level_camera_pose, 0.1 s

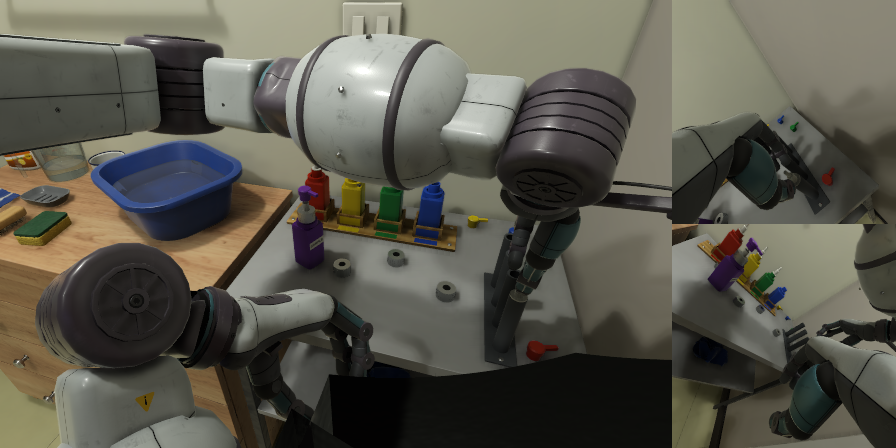R -19 395 248, 35 92 -17, 68 -12 72, 50, tips 22 23 154, 30 93 155, 6 93 154. L 249 340 379, 1 100 0, -44 0 -90, 25, tips 21 -35 153, 30 -81 154, 6 -81 154. Base. Camera 1306, -1 57 82, 100 2 0
R495599312535592483568488572050t500500500i500500500m500500500 L562585345501600500456500410025t500500500i500500500m500500500 B500500500

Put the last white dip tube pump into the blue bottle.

Ri500499500 L562587344500600499455500410025
